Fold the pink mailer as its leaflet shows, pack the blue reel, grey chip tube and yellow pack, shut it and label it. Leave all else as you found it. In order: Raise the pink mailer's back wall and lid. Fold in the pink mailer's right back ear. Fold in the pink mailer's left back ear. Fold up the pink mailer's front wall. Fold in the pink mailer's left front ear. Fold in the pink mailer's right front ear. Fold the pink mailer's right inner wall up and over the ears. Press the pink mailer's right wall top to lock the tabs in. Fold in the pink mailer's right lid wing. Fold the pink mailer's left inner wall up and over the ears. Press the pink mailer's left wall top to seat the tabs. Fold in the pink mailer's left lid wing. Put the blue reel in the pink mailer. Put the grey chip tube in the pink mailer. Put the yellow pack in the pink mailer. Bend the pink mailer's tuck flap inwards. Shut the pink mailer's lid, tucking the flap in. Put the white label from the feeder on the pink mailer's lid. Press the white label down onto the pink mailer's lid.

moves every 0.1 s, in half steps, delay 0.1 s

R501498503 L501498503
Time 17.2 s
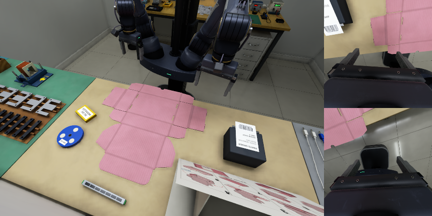C550 R461611436500600500413500549110e446526509 L551601360500600500413500549110e576531434

R501494503 L499492502
R499478502e500482500 L499478502e500482500
R499462502e500464500 L499462502e500464500
R501452503e500452500 L501452503e500452500
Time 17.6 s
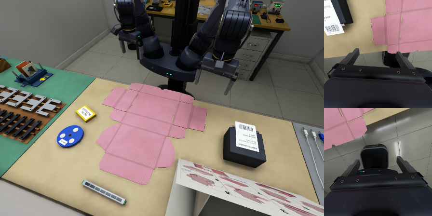C550 R461608436500600500413500549110e447526509 L551598360500600500413500549110e576530434

R501456503e499454497 L501456503e498454499
R499466502e499462497 L501466503e499462497
R499482502e499478497 L499482502e499478497
hold
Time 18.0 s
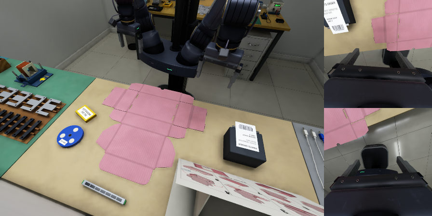C550 R461600436500600500413500549110e446516509 L551590360500600500413500549110e576521434

hold
L501496503
hold
B501500501
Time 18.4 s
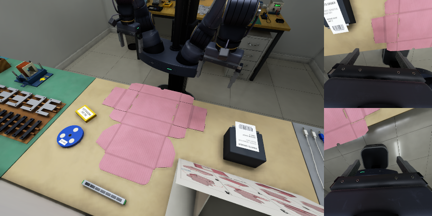C550 R461600436500600500413500549110e446516509 L551590360500600500413500549110e576520434

B505503509
B512507524
B520513541
B528518556
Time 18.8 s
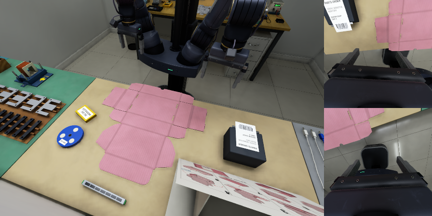C550 R464600431500600500411500545110e446516505 L557590359500600500411500546110e578520433

B533521566
B535523572
B534523571
B531521565
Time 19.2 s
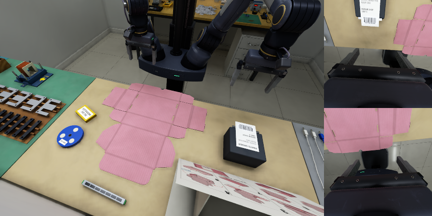C550 R481600404500600500404500528110e449516476 L586590351500600500404500528110e591520429

B527518556
B520513541
B511506522
hold
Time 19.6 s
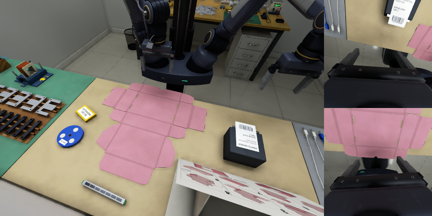C550 R498600387500600500401500514110e457515451 L609591349500600500401500514110e604520427

hold
hold
hold
hold
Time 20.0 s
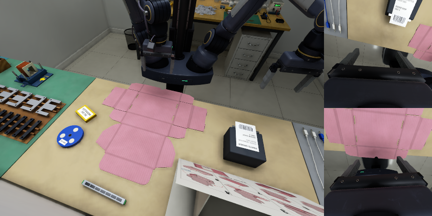C550 R497600388500600500401500514110e457515450 L609590350500600500401500514110e605520428

hold
hold
R493498486501510498460 L484504499499498494490
R485500469501520498460 L466512497499496490500
R475500450502530497460 L441524492498494482500
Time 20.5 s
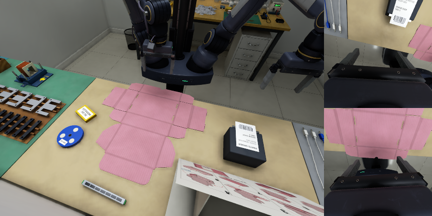C550 R497600386500600500401500516110e457516449 L609590350501600500401501513110e605520427

R471500443502536497460 L424530491495492478500
R465500437503540495460 L409532489492490476500
R463504435502540497460 L404532490488490475500
R461506436502540497460 L398530491483494475500
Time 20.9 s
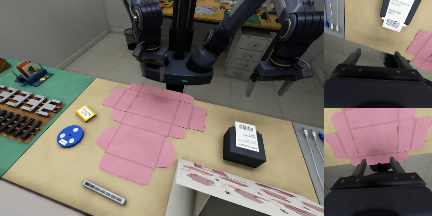C550 R492600375503600502408502538070e458517442 L594596348515599498401515507100e600519424

R460506440501538498460 L398526495478496479500
R454508442501540498470 L396524499475498484500
R450510441501540498500 L394522502473500487500
R447512442503538499500 L396518506471504490500
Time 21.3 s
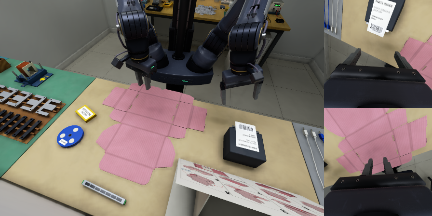C550 R483602362506600503422503563023e459521433 L573602346531594484405531501100e590519420

R444514442502540501500 L391516510468506494500
R442516446502540501500 L391514517468508498500
R438516448500540500500 L392514523470508502500
R435518450499540502500 L393514528470510506500
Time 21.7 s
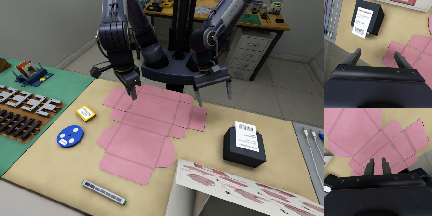C550 R472605350506600503443501582022e459526424 L552606348534587464407536497100e580518419

R433518452501540503500 L393512533472512510500
R432520454499540504500 L394512541472514513500
R430522457499540504500 L399512544476516515500
R428524460499540504500 L401514553479518517500
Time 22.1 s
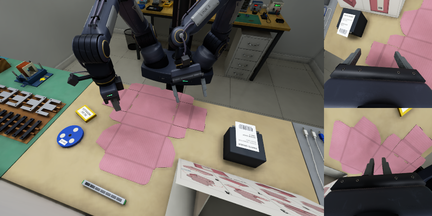C550 R458609340506600502468500595022e458532415 L530609354526579445405530498100e569518422

R426524464499538504500 L405514555481518519500
R425526465498538506500 L408516564484518521500
R425528468498538506500 L410516572487520523500
R437542476498532506500 L416516577490520522500
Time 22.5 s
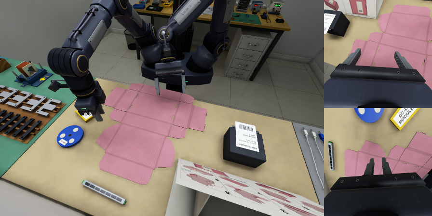C550 R443614332503600501496499600022e455541407 L510612365508573432402518507100e560517426

R450556482499526504500 L421520577492520523500
R473558490499516502500 L436536566494518520500e455510511
R491548496499506502500 L453552550496514514500
R502526501 L475554527497506508500
